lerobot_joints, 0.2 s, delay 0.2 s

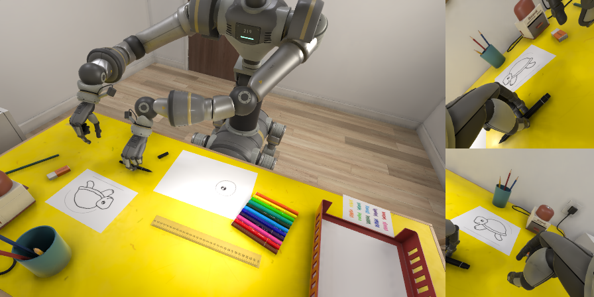R joints 48 58 -25 97 -125 56 -147, 673 -356 826, 3 24 -97, 99 -14 0, 13, tips 12 21 105, 13 57 105, 5 37 62, -8 34 56, -18 33 50. L joints 77 -18 -74 52 11 -75 72, 665 -217 754, 0 1 -100, -100 -1 0, 6, tips 12 -29 105, 21 -48 106, 5 -47 106, -9 -36 47, -18 -35 42. Torso joints 167. Camera 1059 207 1330, -71 -21 -67, -36 93 9
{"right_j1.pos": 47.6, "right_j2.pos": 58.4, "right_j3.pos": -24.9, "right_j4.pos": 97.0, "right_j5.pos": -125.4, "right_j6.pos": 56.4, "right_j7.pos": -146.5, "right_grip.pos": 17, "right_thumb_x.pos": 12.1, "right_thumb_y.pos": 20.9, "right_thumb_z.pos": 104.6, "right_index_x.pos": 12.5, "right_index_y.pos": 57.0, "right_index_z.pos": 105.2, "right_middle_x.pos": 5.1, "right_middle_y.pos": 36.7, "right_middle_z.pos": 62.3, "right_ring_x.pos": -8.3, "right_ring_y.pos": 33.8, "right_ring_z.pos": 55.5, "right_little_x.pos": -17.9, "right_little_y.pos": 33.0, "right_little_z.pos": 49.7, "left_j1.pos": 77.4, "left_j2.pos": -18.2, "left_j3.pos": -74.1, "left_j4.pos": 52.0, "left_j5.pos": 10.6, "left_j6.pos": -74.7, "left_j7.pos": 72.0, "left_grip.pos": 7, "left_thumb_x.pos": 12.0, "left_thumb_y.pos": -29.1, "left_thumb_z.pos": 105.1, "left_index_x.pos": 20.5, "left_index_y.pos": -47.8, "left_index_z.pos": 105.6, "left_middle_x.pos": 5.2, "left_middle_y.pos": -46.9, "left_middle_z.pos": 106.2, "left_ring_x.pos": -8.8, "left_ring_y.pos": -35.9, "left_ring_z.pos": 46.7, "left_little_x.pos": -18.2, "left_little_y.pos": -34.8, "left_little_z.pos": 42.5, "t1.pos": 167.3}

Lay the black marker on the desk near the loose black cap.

{"right_j1.pos": 47.6, "right_j2.pos": 58.4, "right_j3.pos": -24.9, "right_j4.pos": 97.0, "right_j5.pos": -125.4, "right_j6.pos": 56.4, "right_j7.pos": -146.5, "right_grip.pos": 17, "right_thumb_x.pos": 12.2, "right_thumb_y.pos": 20.7, "right_thumb_z.pos": 104.6, "right_index_x.pos": 12.2, "right_index_y.pos": 57.2, "right_index_z.pos": 105.3, "right_middle_x.pos": 5.1, "right_middle_y.pos": 36.6, "right_middle_z.pos": 62.4, "right_ring_x.pos": -8.3, "right_ring_y.pos": 33.8, "right_ring_z.pos": 55.6, "right_little_x.pos": -17.6, "right_little_y.pos": 33.0, "right_little_z.pos": 49.8, "left_j1.pos": 77.4, "left_j2.pos": -18.2, "left_j3.pos": -74.1, "left_j4.pos": 51.9, "left_j5.pos": 10.6, "left_j6.pos": -74.8, "left_j7.pos": 72.0, "left_grip.pos": 10, "left_thumb_x.pos": 12.0, "left_thumb_y.pos": -28.3, "left_thumb_z.pos": 105.2, "left_index_x.pos": 20.5, "left_index_y.pos": -48.7, "left_index_z.pos": 105.7, "left_middle_x.pos": 5.1, "left_middle_y.pos": -49.0, "left_middle_z.pos": 106.4, "left_ring_x.pos": -9.0, "left_ring_y.pos": -36.1, "left_ring_z.pos": 46.4, "left_little_x.pos": -17.8, "left_little_y.pos": -34.8, "left_little_z.pos": 42.4, "t1.pos": 167.3}
